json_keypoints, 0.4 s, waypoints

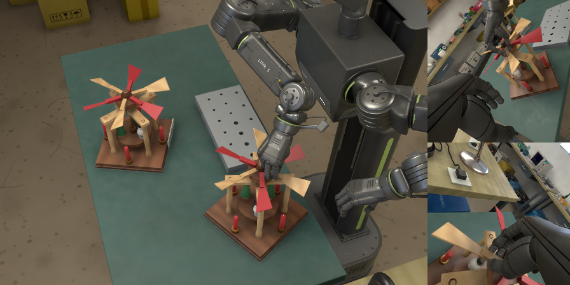R 352 245 219, 0 0 -100, 82 58 0, 6, tips 12 29 104, 21 47 105, 6 49 105, -8 33 49, -18 33 44. L 236 423 262, 0 0 -100, -82 58 0, 36, tips 12 -15 104, 18 -63 105, 3 -64 105, -10 -64 102, -23 -66 92. Base. Camera 739 935 1233, -21 -62 -75, -94 33 -1
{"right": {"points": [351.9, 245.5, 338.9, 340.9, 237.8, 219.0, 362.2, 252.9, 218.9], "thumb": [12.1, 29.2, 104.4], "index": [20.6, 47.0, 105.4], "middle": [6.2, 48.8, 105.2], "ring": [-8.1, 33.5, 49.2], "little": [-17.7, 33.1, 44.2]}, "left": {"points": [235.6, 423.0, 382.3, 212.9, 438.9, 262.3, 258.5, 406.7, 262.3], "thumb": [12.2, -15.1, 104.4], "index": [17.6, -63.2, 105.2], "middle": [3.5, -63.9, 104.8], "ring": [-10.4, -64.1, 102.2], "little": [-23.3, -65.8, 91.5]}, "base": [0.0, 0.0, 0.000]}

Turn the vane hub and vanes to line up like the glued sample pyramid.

{"right": {"points": [352.0, 245.4, 339.2, 343.1, 239.9, 219.2, 360.0, 250.5, 219.1], "thumb": [16.1, 47.2, 97.4], "index": [18.3, 37.6, 101.5], "middle": [5.1, 39.9, 101.1], "ring": [-8.2, 33.6, 48.6], "little": [-17.7, 34.1, 42.8]}, "left": {"points": [235.7, 422.6, 382.4, 212.9, 438.6, 262.3, 258.5, 406.4, 262.4], "thumb": [12.0, -14.9, 104.4], "index": [17.6, -62.9, 105.3], "middle": [3.5, -63.8, 104.8], "ring": [-10.5, -64.8, 102.2]}}
